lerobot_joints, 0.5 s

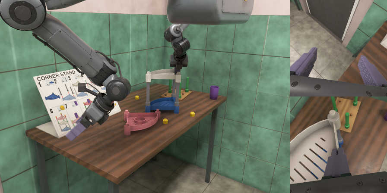R joints 84 51 -129 123 -81 -58 43, 369 -387 946, 40 -47 -79, -76 -65 0, 2. L joints 64 55 -135 124 -42 -91 8, 276 364 883, 56 45 -70, 62 -78 0, 94. Torso joints 622. Base. Camera -386 782 1245, 62 -72 -31, -76 -65 1
{"right_j1.pos": 84.1, "right_j2.pos": 50.8, "right_j3.pos": -129.0, "right_j4.pos": 122.5, "right_j5.pos": -80.5, "right_j6.pos": -57.6, "right_j7.pos": 43.1, "right_grip.pos": 2, "left_j1.pos": 64.2, "left_j2.pos": 54.6, "left_j3.pos": -134.6, "left_j4.pos": 124.3, "left_j5.pos": -41.6, "left_j6.pos": -90.8, "left_j7.pos": 7.9, "left_grip.pos": 100, "t1.pos": 622.2, "forward.pos": 0.0, "left.pos": 0.0, "turn_left.pos": 0.0}

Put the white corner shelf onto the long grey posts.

{"right_j1.pos": 83.5, "right_j2.pos": 51.0, "right_j3.pos": -129.0, "right_j4.pos": 121.9, "right_j5.pos": -78.9, "right_j6.pos": -58.1, "right_j7.pos": 41.8, "right_grip.pos": 45, "left_j1.pos": 64.3, "left_j2.pos": 54.6, "left_j3.pos": -134.7, "left_j4.pos": 124.3, "left_j5.pos": -41.6, "left_j6.pos": -90.8, "left_j7.pos": 8.0, "left_grip.pos": 100, "t1.pos": 622.2, "forward.pos": 0.1, "left.pos": 0.0, "turn_left.pos": 0.0}
